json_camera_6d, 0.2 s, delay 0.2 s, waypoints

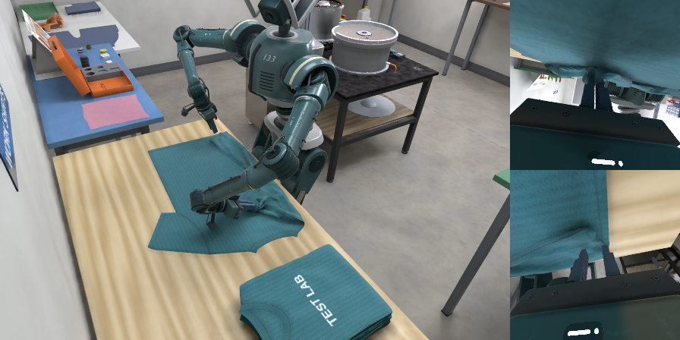R -186 -185 1680, 25 66 71, -49 -54 68, 26. L -18 124 1331, 75 13 65, -49 -55 68, 5. Base. Camera 1751, 2 -79 -61
{"right": {"position": [-0.186, -0.185, 1.680], "rotation": [-0.836, 0.514, -0.191, -0.490, -0.545, 0.680], "gripper": 0.026}, "left": {"position": [-0.018, 0.124, 1.331], "rotation": [-0.441, 0.826, 0.350, -0.489, -0.549, 0.678], "gripper": 0.005}, "base": [0.000, 0.000, 0.000]}

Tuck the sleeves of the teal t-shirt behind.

{"right": {"position": [-0.185, -0.184, 1.680], "rotation": [-0.835, 0.514, -0.194, -0.491, -0.538, 0.685], "gripper": 0.026}, "left": {"position": [-0.019, 0.129, 1.335], "rotation": [-0.442, 0.826, 0.350, -0.486, -0.549, 0.680], "gripper": 0.006}, "base": [0.000, 0.000, 0.000]}
